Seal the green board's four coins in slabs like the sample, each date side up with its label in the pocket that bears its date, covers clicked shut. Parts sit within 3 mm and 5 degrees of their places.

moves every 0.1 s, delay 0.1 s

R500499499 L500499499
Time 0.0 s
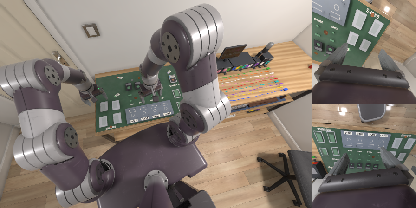C563 R493650338500600500411500454094e514536304 L408669343500600500411500454094e423560299 E473563

R500502499 L500502499
R501509499e499509501 L500509499e500510501
R501517499e500518500 L501517499e500518500
R500522499e500522501 L501521499e500522500
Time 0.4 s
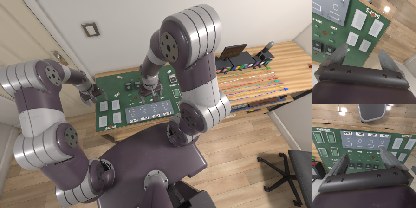C563 R493651338500600500411500454094e514535305 L408670343500600499411500454094e423559300 E473563

R500522499e499522502 L500522500e500522501
R500519499e500520500 L500519499e500520500
R500513499e502517496 L500512499e501515498
L501504499
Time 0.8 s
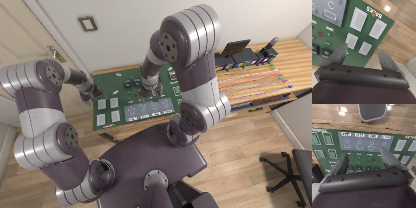C563 R493650337500600500411500454094e514536304 L408670343500600499411500454094e423560299 E473563

hold
R501499499
hold
hold
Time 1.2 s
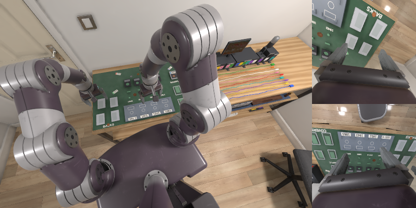C563 R493650338500600500411500454094e514536304 L408669343500600500411500454094e423560300 E473563

B500499498
B502494487
B505485469
B507478453
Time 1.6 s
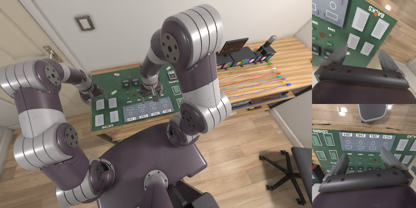C563 R494650338501600500411501454094e516536306 L409670344501600500411501454094e425560301 E473563

B508473444
B509472442
B508475448
B506481460
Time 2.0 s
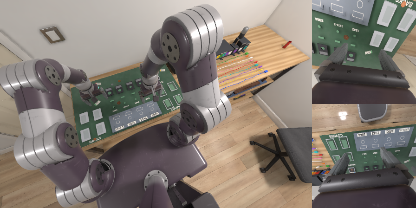C563 R493650337500600499411500454094e514536303 L408670342500600499411500454094e422560298 E473563

B503489478
L497499496
hold
hold
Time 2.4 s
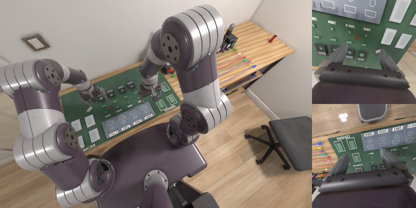C563 R493650338500600500411500454094e515536304 L408669343500600500411500454094e423559300 E473563

hold
hold
hold
hold
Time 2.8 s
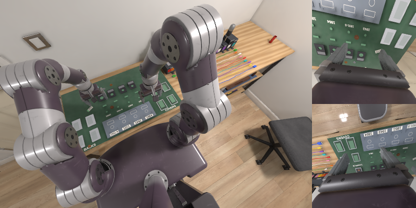C563 R493650337500600500411500454094e514536304 L408669343500600499411500454094e423560299 E473563

hold
R505505502500502500500 L495505495
R511513507500504500500 L490513492500500500476
R518523512500507500500 L483521488
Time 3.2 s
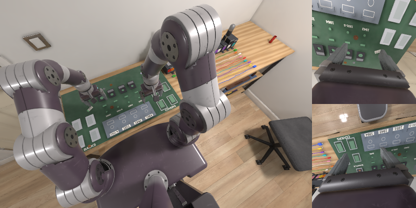C563 R496654340500600499409500458094e514537308 L405673341500600500411500454074e421561300 E473563

R524530516500509500500 L478528483
R528536519501511500500 L474534479
R531539520501512500500 L471537477
R533540521501513499500 L470538477
